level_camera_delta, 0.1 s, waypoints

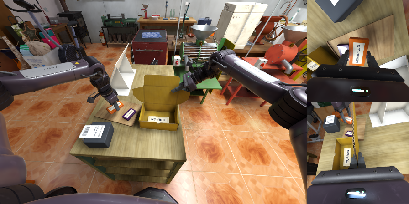R 118 407 487, -76 64 5, 10 5 99, 3. L -239 507 450, 8 99 8, -73 0 68, 52. Base. Head 9 46. Camera 606, 0 72 69, 100 0 0

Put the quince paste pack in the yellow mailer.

R501500500500499500497 L560470470500528500498 B500500500 E499500
